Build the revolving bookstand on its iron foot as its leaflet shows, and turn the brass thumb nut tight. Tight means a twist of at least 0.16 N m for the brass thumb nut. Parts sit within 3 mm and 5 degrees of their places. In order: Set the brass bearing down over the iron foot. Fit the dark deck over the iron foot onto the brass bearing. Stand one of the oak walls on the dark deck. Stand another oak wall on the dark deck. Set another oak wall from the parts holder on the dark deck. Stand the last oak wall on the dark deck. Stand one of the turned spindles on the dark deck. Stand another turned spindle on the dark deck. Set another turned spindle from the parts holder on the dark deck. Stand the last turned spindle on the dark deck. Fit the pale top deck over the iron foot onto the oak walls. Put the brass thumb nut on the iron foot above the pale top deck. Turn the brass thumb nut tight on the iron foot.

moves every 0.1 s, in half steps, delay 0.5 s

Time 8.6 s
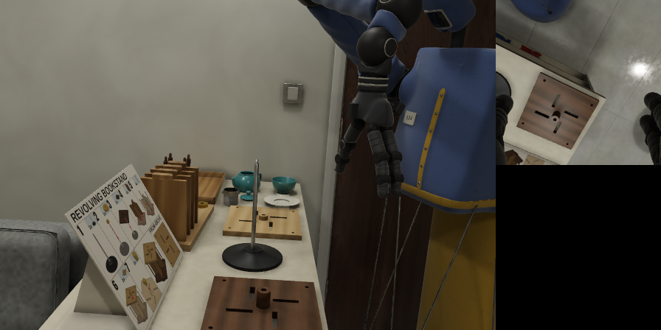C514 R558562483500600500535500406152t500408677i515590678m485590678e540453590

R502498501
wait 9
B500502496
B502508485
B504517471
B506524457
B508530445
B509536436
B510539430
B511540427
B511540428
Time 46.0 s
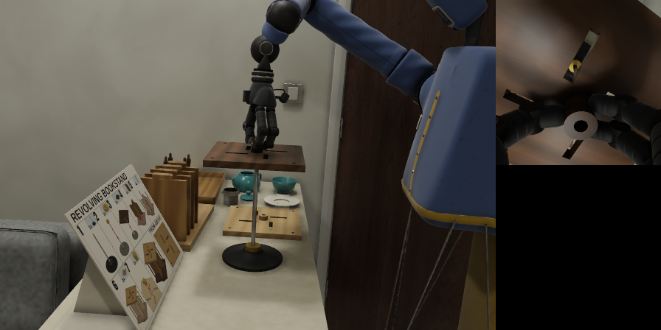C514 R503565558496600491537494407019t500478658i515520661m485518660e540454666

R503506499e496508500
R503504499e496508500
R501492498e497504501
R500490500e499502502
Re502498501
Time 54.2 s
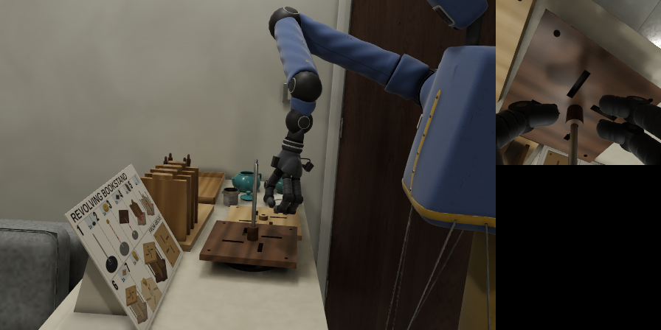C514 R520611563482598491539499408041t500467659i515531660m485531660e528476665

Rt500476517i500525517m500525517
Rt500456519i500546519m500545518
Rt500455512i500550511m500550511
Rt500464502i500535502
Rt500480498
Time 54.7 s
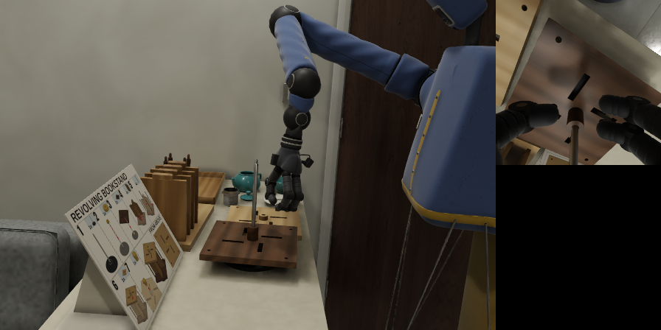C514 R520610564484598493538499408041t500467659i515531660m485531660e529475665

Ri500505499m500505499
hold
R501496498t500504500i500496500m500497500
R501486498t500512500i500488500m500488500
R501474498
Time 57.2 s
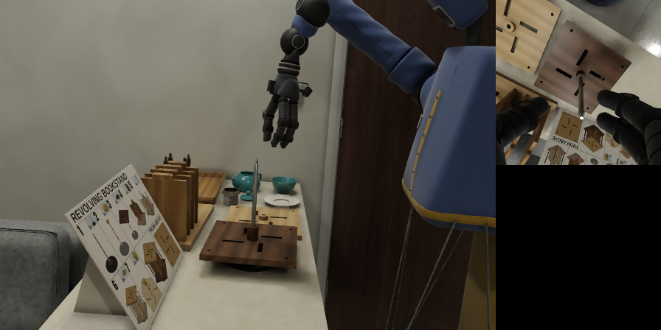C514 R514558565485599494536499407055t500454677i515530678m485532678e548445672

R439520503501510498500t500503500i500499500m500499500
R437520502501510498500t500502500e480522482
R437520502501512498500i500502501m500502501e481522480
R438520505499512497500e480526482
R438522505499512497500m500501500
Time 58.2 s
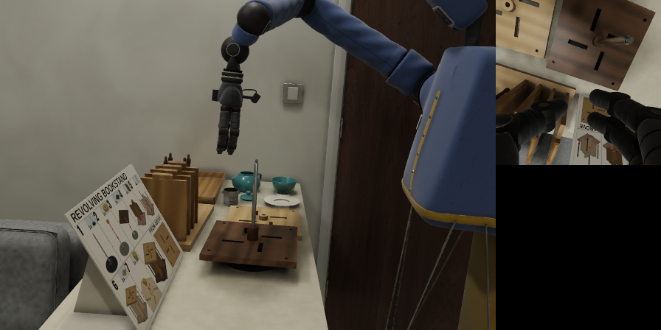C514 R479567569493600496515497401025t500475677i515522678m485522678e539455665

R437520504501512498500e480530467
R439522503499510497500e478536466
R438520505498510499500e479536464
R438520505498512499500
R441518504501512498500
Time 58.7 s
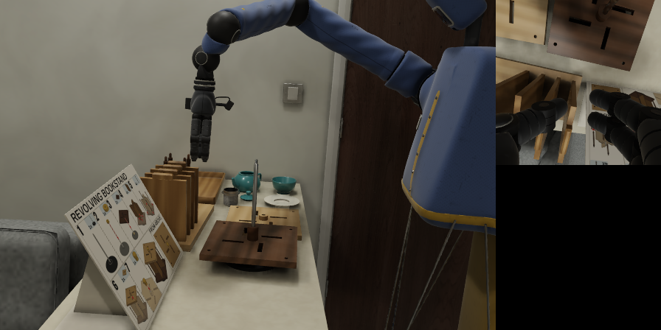C514 R462574570496600496504496400025t500475677i515522678m485523678e533463658

R446518503501510498500
R458514500500506500500
R473508501500504500500
R487502500499504502500
hold
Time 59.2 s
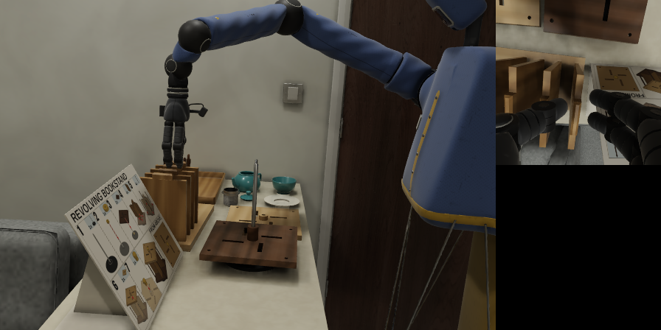C514 R444580573499600495493495400025t500475677i515522678m485523678e528471649

hold
Rm500499500
Rt500504499i500497499m500497499
Rt500502500i500499500m500498500
R503498497t500505499i500497499m500496499
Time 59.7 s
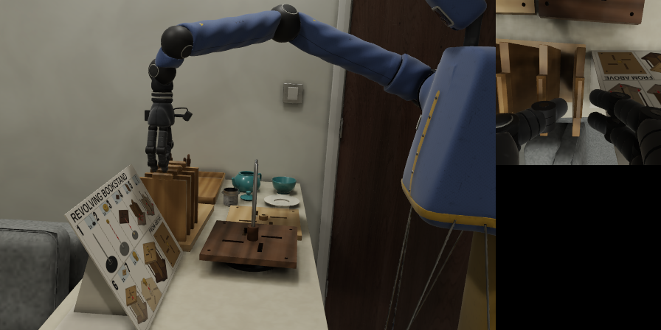C514 R436583573500600495488495401025t500475677i515522678m485523678e525477641

Rt500499500i500501500m500501500
Rt500499500i500500501m500501500
hold
R503500497i500501500
R504512495501500498500t500503499i500498499m500498499
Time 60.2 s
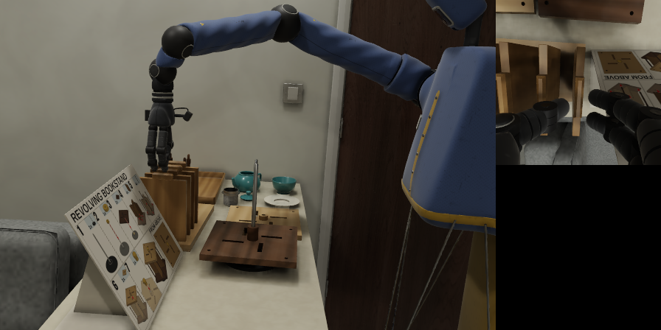C514 R436583573500600495488495401021t500478676i515521678m485521678e525477642

R506526496t500501500i500499499m500499500
R504532495t500503499i500496499m500497499
R503528497t500501501i500498501m500498501
R503516497t500503501i500497501m500497501
Rt500503501i500497501m500497501
Rt500505500i500495500m500495500
R501498498t500505500i500494500m500494500
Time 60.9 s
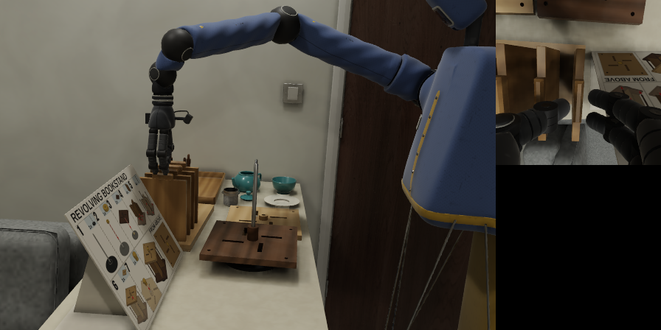C514 R436586573501600495488495401019t500479676i515521678m485520677e524479641

Rt500505500i500494500m500494500
Rt500505498i500496498m500496498
Rt500515493i500489495m500489495
Rt500524487i500482491m500482491
Rt500526486i500480490m500480490
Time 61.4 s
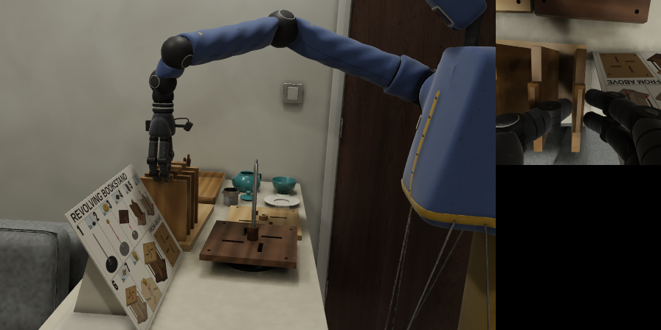C514 R436590573501600495488495401012t500482677i515516678m485517678e524481642

R503494497i500479491m500479491
R503478497
R505458498m500480491e507480490
R516440499500492500500e514464498
R534432498500482500500e519454507
R564434499498464499500e525444527
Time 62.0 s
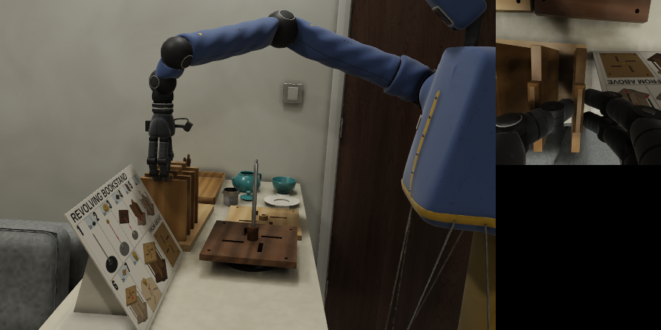C514 R436591573501600495488495401006t500486676i515514678m485514678e523482642

R595440500499448497500
R612446501501438498500
R615450500501436498500
R615452498499434497500e541438536
R615454498499434497500e544438534
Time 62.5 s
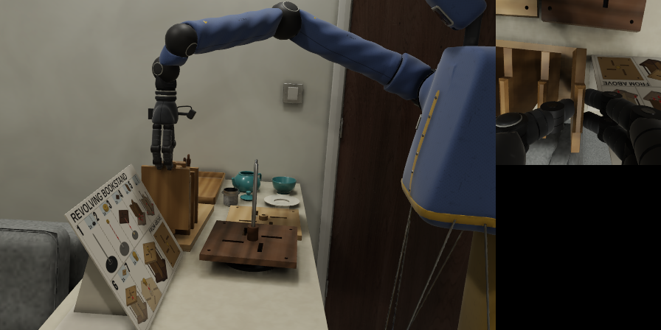C514 R440580573500600495494495400006t500486676i515514678m485514678e527473644

R615456498499434497500e545442527
R611462498500434496500e542448524
R598480499500434496500e531460514
R580504497499434497500e519476507
R550542497499438497500e500500496
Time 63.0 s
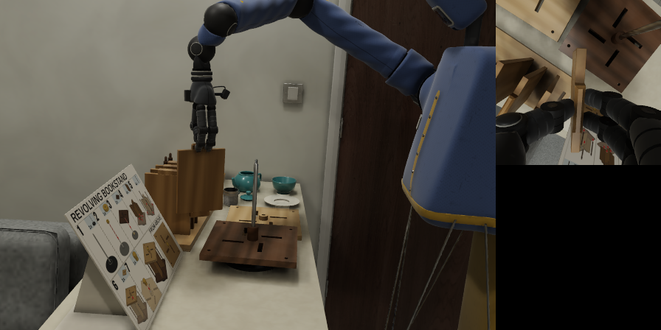C514 R467566573503600495547495412006t500486676i515514678m485514678e538454657

R523566497499446497500
R508566497501458498500
R503548497500472500500
R503522497500486500500
hold
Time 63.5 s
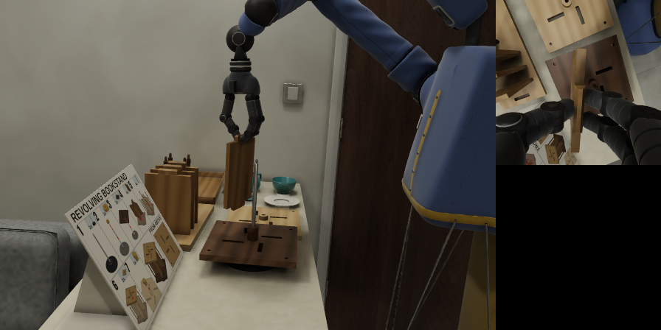C514 R494560573505600498589494456006t500486676i515514678m485514678e549441664

hold
R501496498500500500500
hold
R502498496
R505498494
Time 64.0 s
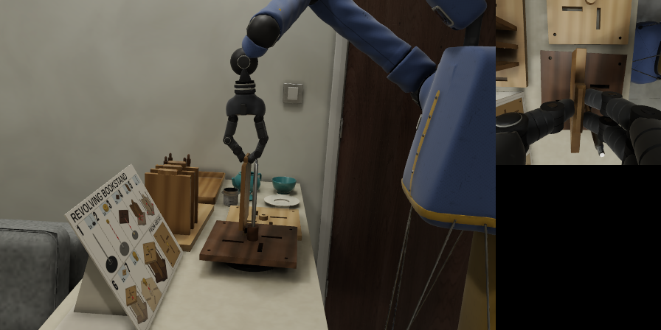C514 R497574572507600500599493488006t500486676i515514678m485514678e545445661

R506500492
R504500491
R504502491
R503504493
R502506496
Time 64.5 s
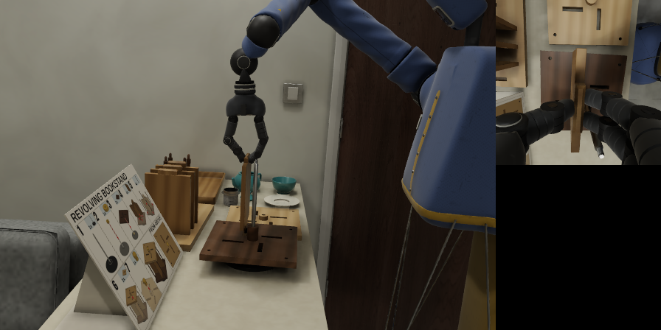C514 R497574573507600500599493488006t500486676i515514678m485514678e545445661

R501506498
R503506497
R503506497
R503508497
R502508496
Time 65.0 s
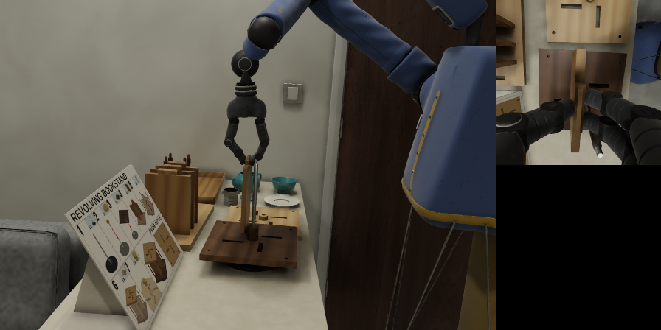C514 R498575571507600500599493488006t500486676i515514678m485514678e544446660

R502508496
R502508496
R503508497e497504492
Re499500493
hold
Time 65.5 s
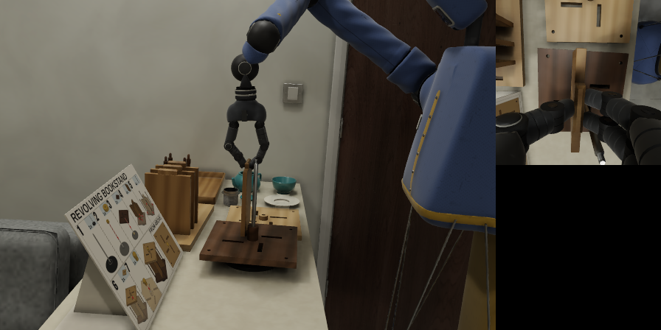C514 R498578571507600500599493488006t500486676i515514678m485514678e543447660

R502498496
hold
Rt500519492i500484493m500484494
Rt500506498i500494498m500494498
Rt500499500i500501500m500501500
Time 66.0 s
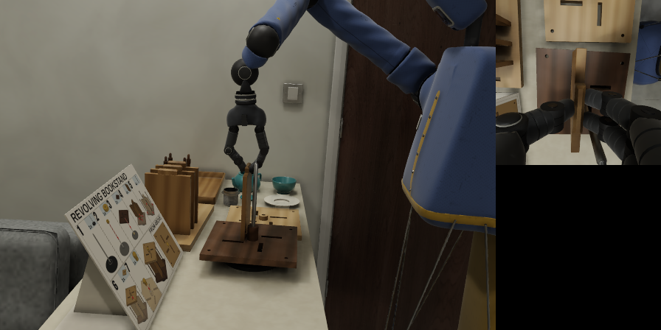C514 R498581571507600500599493488006t500486676i515514678m485514678e542448659

Rt500498500i500502500m500502500
Rt500497500i500503500m500503500
Rt500496500i500504500m500504500
Rt500494500i500506500m500505500
Rt500496500
Ri500503500
Rt500499500
R503496499
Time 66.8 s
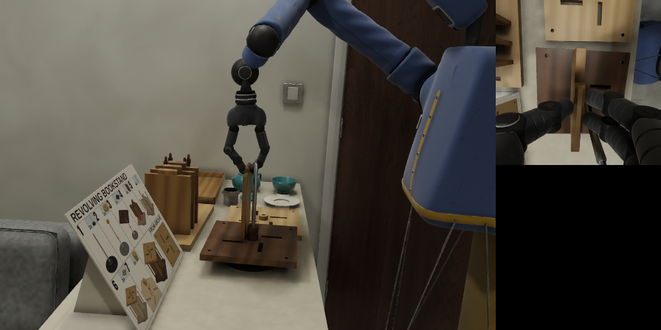C514 R498581571507600500599493488012t500482677i515517678m485517678e542448659

R503476499
R499454497502504501500i500499500
R485442500501524503500
R467448505501548503500
R438474515500562500500
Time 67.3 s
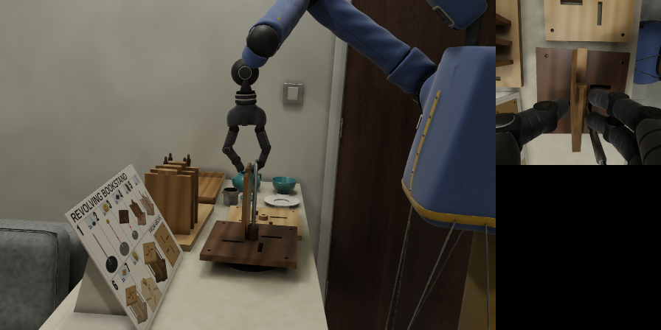C514 R498581571507600500599493488021t500477677i515522678m485521678e542448659

R415502518500568500500e473540505
R405520520500568500500e468548498
R406522518501566503500e466550497
R408522519501566503500e465554495
R409522520501566503500e467552489
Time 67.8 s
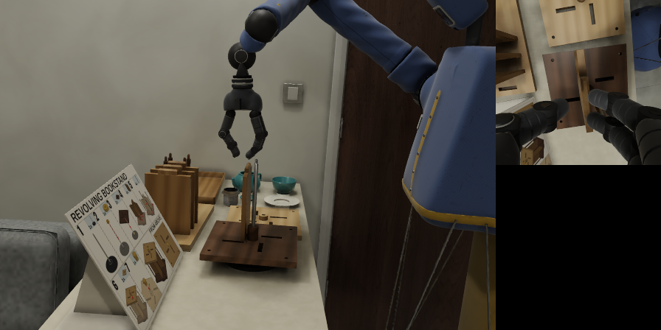C514 R493570572505600499594495465021t500477677i515521678m485521678e545445661

R409522520503564503500e467556485
R408520519502564505500e467556480
R408522519502564505500e468556474
R412522519501562503500e470556471
R431516512501548503500
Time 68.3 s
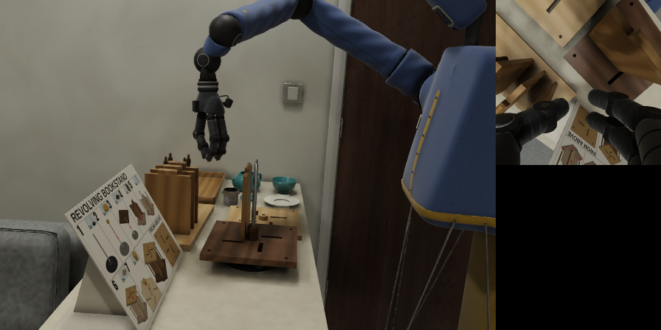C514 R467575578504600495555494416021t500477677i515521678m485521678e537457661

R453510507501534503500
R477504503501518503500
hold
R502496496501500503500
hold
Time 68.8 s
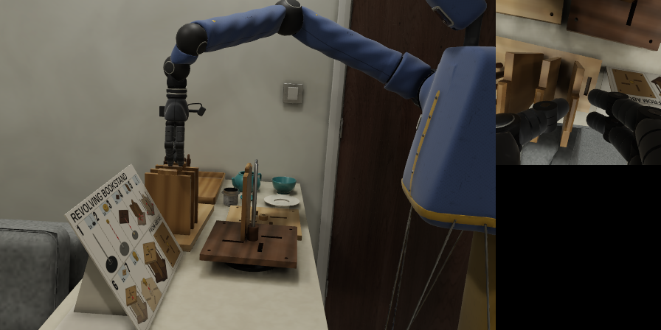C514 R442581585501600495499495400021t500477677i515521678m485521678e529471656

R502500496t500501500i500499500m500499500
R503514499500500500500
R504528500498500499500
R504534500
R503530499t500504500i500495500m500495500
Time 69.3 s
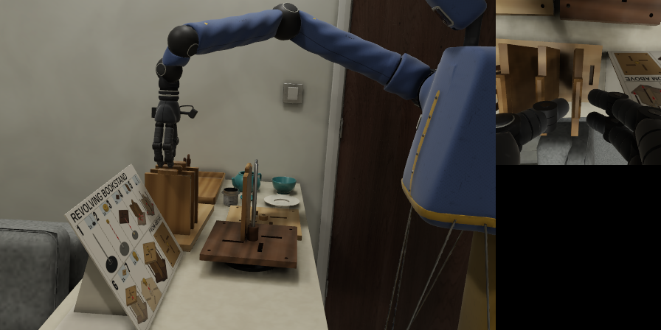C514 R438582586499600495488495401021t500477677i515521678m485521678e527475653

R502516496t500505500i500494500m500494500
Rt500505500i500494500
R503498497t500505500i500494500m500494500
Rt500501500i500494500m500494500
Ri500498499m500499499
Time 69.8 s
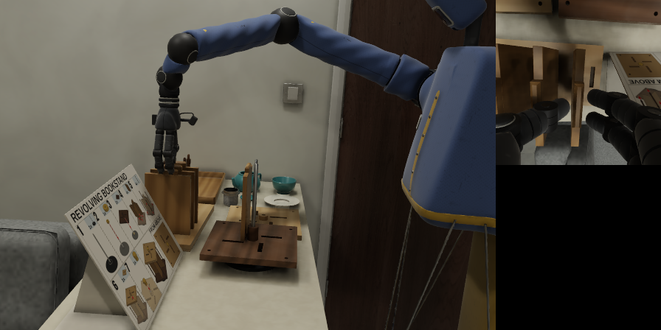C514 R438589586499600494488494401019t500478677i515520678m485520678e526478655

Rt500511495i500492496m500492496
Rt500522490i500485493m500486493
R503494499t500528486i500480490m500480491
R503478499t500526487
R501456498i500479490m500480491
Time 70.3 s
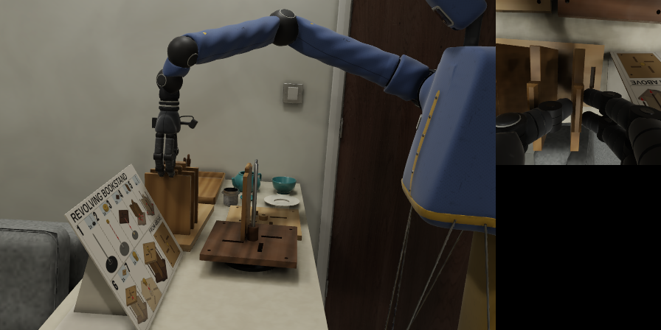C514 R438590586499600495488494401009t500482677i515513679m485514679e525480655

R502430496e511466481
R503408497e515454476
R507390494e523438469
R514380489e533422462
R532382473501500498500e535424461
